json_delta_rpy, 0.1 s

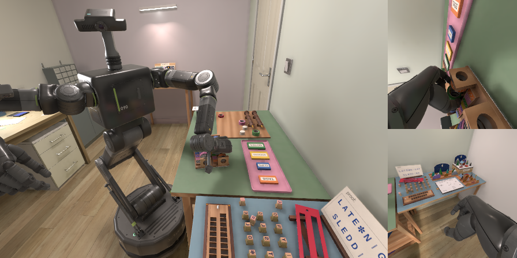R 380 -414 284, 12 45 -88, 97 -26 0, 21, tips 15 21 125, 15 72 125, 6 43 75, -10 40 66, -21 39 60. L 467 196 45, -51 52 -68, -71 -70 0, 24, tips 15 -20 124, 15 -72 125, 7 -44 63, -10 -42 56, -22 -42 51. Base. Camera 847 -412 547, -59 66 -46, 76 64 -6

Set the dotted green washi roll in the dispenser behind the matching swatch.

{"left": {"position": {"x": 0.0, "y": -0.3, "z": -1.6}, "rotation": {"roll": 0.2, "pitch": 0.2, "yaw": 0.0}, "grip": 0.08}}
